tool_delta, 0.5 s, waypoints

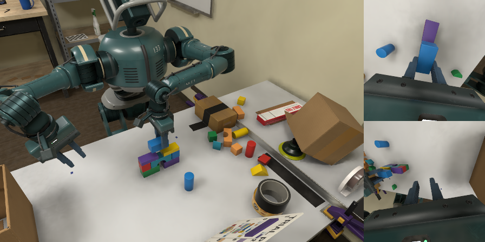R -293 505 465, 24 95 21, -71 32 -63, 28. L -73 611 644, 0 100 0, -52 0 86, 33. Base. Camera 744, 0 63 78, 100 0 0

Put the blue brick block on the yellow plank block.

L500500521500499500467 B500500500
